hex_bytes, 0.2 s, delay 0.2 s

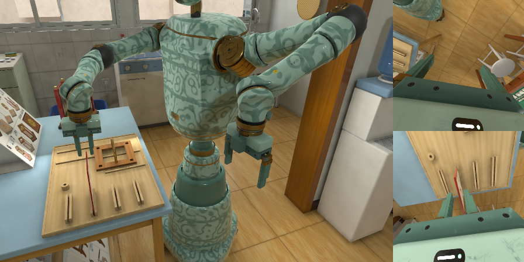R -360 493 748, -5 100 -2, 93 5 37, 26. L 131 427 567, -1 100 1, 60 1 -80, 110. Base. Camera 717, 1 48 88, 100 -2 0

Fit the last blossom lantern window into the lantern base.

80580389D800800800C42800800800800800800000800800800
